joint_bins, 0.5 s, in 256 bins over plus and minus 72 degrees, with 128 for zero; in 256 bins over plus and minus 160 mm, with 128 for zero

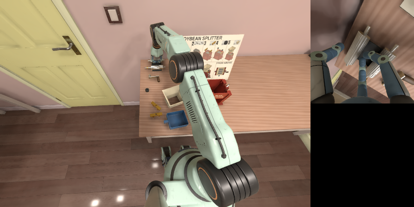R joints -13 61 35 -5 64 -166, 714 163 42, 21 1 -98, -98 -2 -21, 35, tips 0 -57 147, 9 5 147, -9 5 147. Torso joints 271. Base. Camera 36 207 620, 46 -2 -89, -5 -100 0

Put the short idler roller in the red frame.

128 132 124 128 128 128 59 128 130 128 126 127 128 130 127 128 128 128 128 128
